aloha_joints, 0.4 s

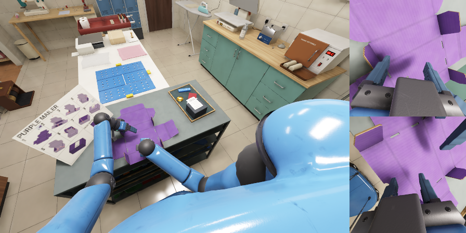R joints -35 0 109 -11 -82 -38, 473 5 71, 47 9 -88, 84 -34 42, 50. L joints -7 30 68 23 -89 -24, 626 58 68, 8 -40 -91, -56 -78 29, 80. Torso joints 760. Base. Camera 97 -30 817, 54 -25 -80, -42 -91 0
[-0.128, 0.517, 1.185, 0.400, -1.556, -0.424, 0.85, -0.606, -0.002, 1.894, -0.195, -1.427, -0.660, 0.54, 0.760, 0.000, 0.000, 0.000]

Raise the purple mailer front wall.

[-0.135, 0.448, 1.192, 0.375, -1.418, -0.939, 1.00, -0.811, -0.130, 1.886, -0.440, -1.325, -0.750, 0.54, 0.760, 0.000, 0.000, 0.000]
